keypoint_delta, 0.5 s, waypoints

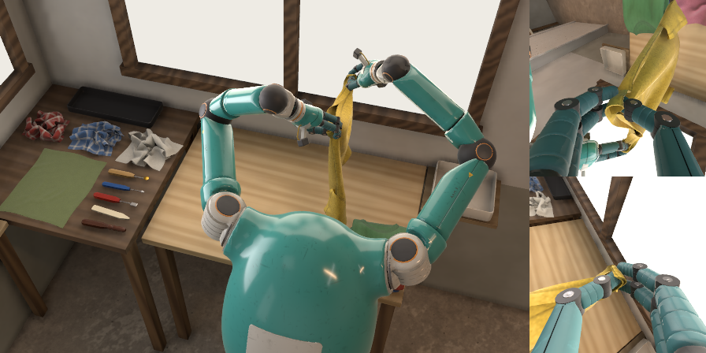R 231 1173 1411, -35 66 66, 67 -32 67, 0, tips 0 -4 142, 12 7 145, -12 5 145. L 157 1174 1189, 67 71 22, -73 57 38, 0, tips 0 3 141, 12 -7 144, -12 -8 145. Base. Camera 2407, -2 75 66, 100 2 0

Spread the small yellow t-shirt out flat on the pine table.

R499499500t500514492i500486494m500488494 L500500499499500502500500502t500487492i500512495m500514494 B493551500
